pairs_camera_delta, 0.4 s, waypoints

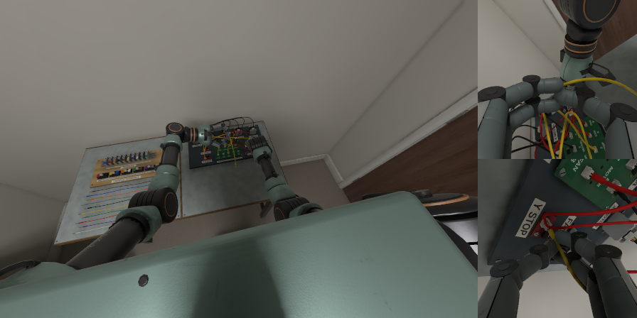R 74 -73 913, -3 -6 100, -72 -69 -6, 0, tips 0 -7 146, 12 5 147, -12 1 147. L -42 -107 736, 93 -2 38, -3 99 12, 0, tips 0 6 130, 12 -3 130, -12 -3 131. Base. Camera 812, 0 -51 -86

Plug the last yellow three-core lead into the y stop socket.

R: position x=+0 y=-1 z=-1 rotation rx=-0.3 ry=-0.1 rz=+0.1 thumb thumb_x=+0 thumb_y=+6 thumb_z=-2 index index_x=+0 index_y=-5 index_z=-2 middle middle_x=+0 middle_y=-5 middle_z=-2 | L: position x=+0 y=+0 z=+0 rotation rx=+0.0 ry=-0.1 rz=+0.0 grip=+1 thumb thumb_x=+0 thumb_y=-14 thumb_z=-11 index index_x=+0 index_y=+12 index_z=-8 middle middle_x=+0 middle_y=+11 middle_z=-8 | base forward=+0 left=+0 turn_left=+0.0
